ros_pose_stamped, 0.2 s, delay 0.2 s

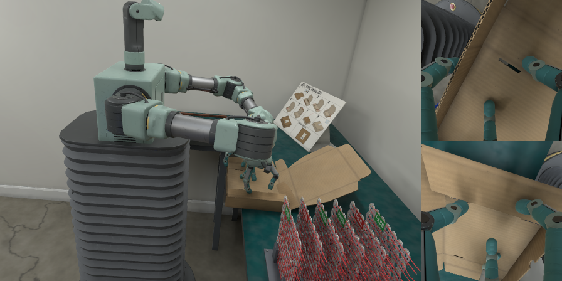R 470 -67 74, 12 4 -99, -94 31 -11, 72, tips 0 -44 147, 38 23 148, -38 22 147. L 415 132 27, -29 9 -95, 55 83 -8, 85, tips 0 53 146, 43 -25 146, -40 -28 146. Base. Camera 267 -1028 661, 2 91 -41, 100 1 7
right_pose: {position: {x: 0.4703, y: -0.0668, z: 0.0742}, orientation: {x: -0.586, y: 0.808, z: -0.021, w: 0.062}}
right_gripper: {position: 0.0718}
right_thumb: {thumb_x: 0.0000, thumb_y: -0.0438, thumb_z: 0.1466}
right_index: {index_x: 0.0382, index_y: 0.0227, index_z: 0.1480}
right_middle: {middle_x: -0.0377, middle_y: 0.0217, middle_z: 0.1467}
left_pose: {position: {x: 0.4153, y: 0.1323, z: 0.0272}, orientation: {x: -0.289, y: -0.945, z: -0.003, w: 0.153}}
left_gripper: {position: 0.0850}
left_thumb: {thumb_x: 0.0000, thumb_y: 0.0532, thumb_z: 0.1465}
left_index: {index_x: 0.0427, index_y: -0.0248, index_z: 0.1463}
left_middle: {middle_x: -0.0402, middle_y: -0.0278, middle_z: 0.1462}
base: {forward: 0.0000, left: 0.0000, turn_left: 0.000}

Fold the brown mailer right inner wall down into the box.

right_pose: {position: {x: 0.4791, y: -0.0782, z: 0.0726}, orientation: {x: -0.441, y: 0.893, z: -0.068, w: 0.053}}
right_gripper: {position: 0.0827}
right_thumb: {thumb_x: 0.0000, thumb_y: -0.0441, thumb_z: 0.1467}
right_index: {index_x: 0.0511, index_y: 0.0304, index_z: 0.1486}
right_middle: {middle_x: -0.0373, middle_y: 0.0216, middle_z: 0.1466}
left_pose: {position: {x: 0.4185, y: 0.1341, z: 0.0207}, orientation: {x: -0.289, y: -0.945, z: -0.011, w: 0.154}}
left_gripper: {position: 0.0704}
left_thumb: {thumb_x: 0.0000, thumb_y: 0.0527, thumb_z: 0.1465}
left_index: {index_x: 0.0292, index_y: -0.0148, index_z: 0.1454}
left_middle: {middle_x: -0.0538, middle_y: -0.0238, middle_z: 0.1472}
base: {forward: -0.0001, left: -0.0001, turn_left: 0.000}
